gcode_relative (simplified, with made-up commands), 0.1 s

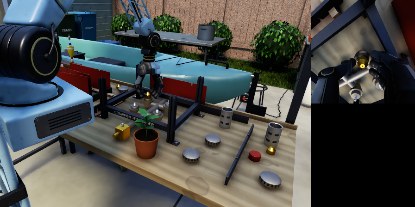R 658 177 93, 0 1 -100, 93 -37 0, 38, tips 0 -32 176, 30 30 178, 0 30 178, -30 30 178. Base. Camera -96 -614 544, 65 63 -42, 71 -71 3

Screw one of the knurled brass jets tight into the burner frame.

G91 G1 X0.0 Y0.0 Z0.0 A-0.1 B-0.1 C11.5 S38.5
